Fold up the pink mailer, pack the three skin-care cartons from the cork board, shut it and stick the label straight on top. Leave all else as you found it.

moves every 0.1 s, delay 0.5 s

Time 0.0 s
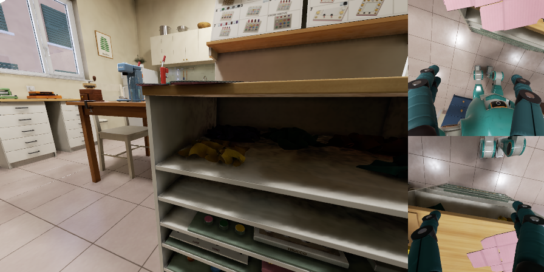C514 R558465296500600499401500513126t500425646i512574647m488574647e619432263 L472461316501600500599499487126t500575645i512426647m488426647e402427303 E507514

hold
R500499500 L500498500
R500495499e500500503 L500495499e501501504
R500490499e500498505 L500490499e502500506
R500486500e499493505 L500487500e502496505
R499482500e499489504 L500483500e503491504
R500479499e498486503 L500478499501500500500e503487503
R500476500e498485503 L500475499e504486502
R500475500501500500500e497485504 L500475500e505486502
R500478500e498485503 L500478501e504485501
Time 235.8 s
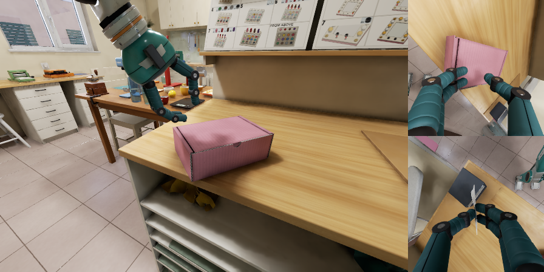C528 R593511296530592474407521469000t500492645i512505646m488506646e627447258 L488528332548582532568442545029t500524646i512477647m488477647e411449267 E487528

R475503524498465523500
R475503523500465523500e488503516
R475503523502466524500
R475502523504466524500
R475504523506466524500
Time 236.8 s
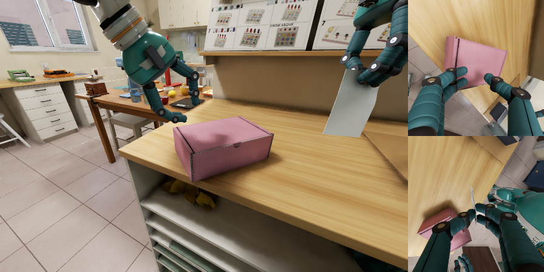C528 R565512319486594470508471405000t500492645i512506646m488506645e614450276 L488528333548582532568442545029t500524646i512477647m488477647e411449267 E487528

R474504523516470524500
R474503523517471524500
R474504522518471524500
R472504519520472525500
R470505514521474524500
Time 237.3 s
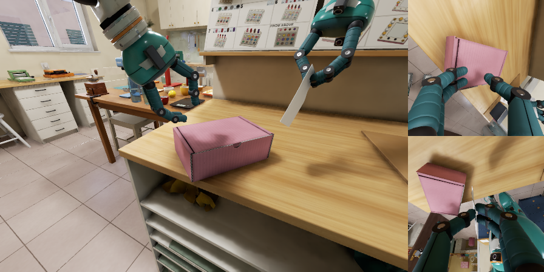C528 R550514333461587469572508431000t500492645i512506646m488506645e607459286 L488528333548582532568442545029t500524646i512477647m488477647e411449267 E487528

R468505507522477523500
R467505500520480521500
R467505493513487513500e496509501
R469505489
R474503489
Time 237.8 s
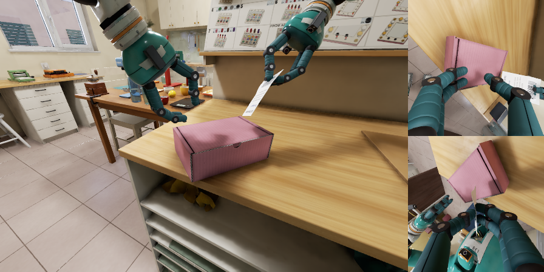C528 R535515345441574468580558487000t500492645i512506646m488506645e596470294 L488528333548582532568442545029t500524646i512477647m488477647e411449267 E487528

R481503491
R490501496
hold
hold
R501500500
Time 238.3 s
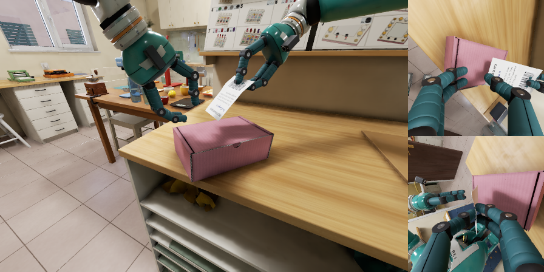C528 R517517345430565469559576526000t500492645i512506646m488506645e591477296 L488528333548582532568442545029t500524646i512477647m488477647e411449266 E487528

R500502500
R496509499500499500500
R493516499500497500500
R495517500
R499513501
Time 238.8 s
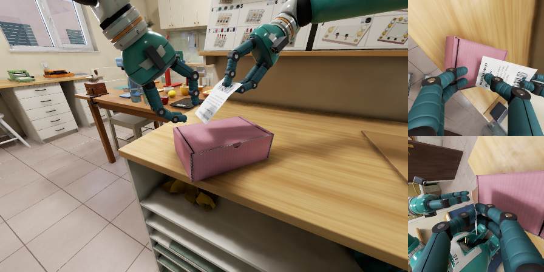C528 R512518342430565469559576526000t500492645i512506646m488506645e590478296 L488528333548582532568442545029t500524646i512477647m488477647e411449267 E487528

R506511502
R510511503 L501500500
R511512505 L506503503
R510513505 L513507506
R509515504 L518510508
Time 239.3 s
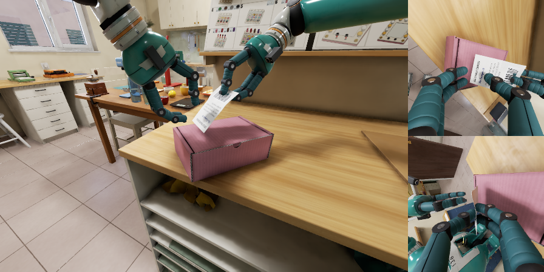C528 R510523342431564467558576527000t500492645i512506646m488506645e588480297 L488528333548582532568442546029t500524646i512477647m488477647e411449267 E487528

R508516504 L520512509
R506515503m500493497 L521513509
R505514502 L520513509
R502509501 L516511507
R501503500 L511510505
